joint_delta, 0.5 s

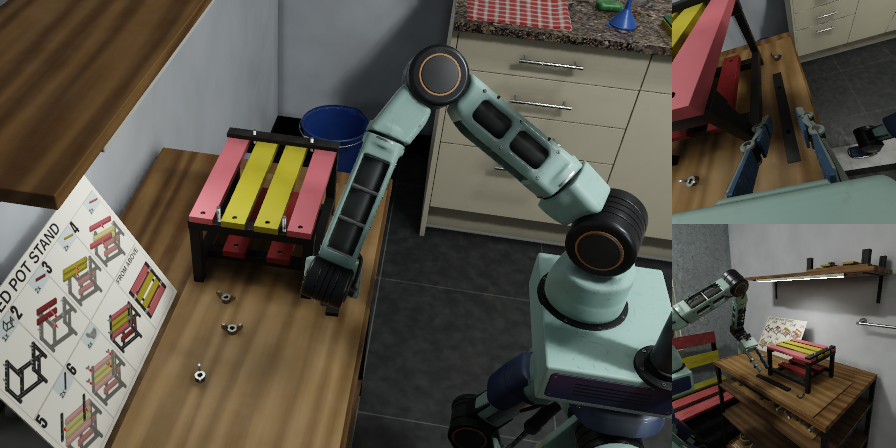R joints 19 55 45 114 98 -88 165, 456 -84 83, 3 -77 -64, -100 -4 0, 42. Torso joints 378. Base. Camera 344 955 1064, 9 -77 -64, -99 -16 5

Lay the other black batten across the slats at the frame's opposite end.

R498505497501494505505500 B500500500
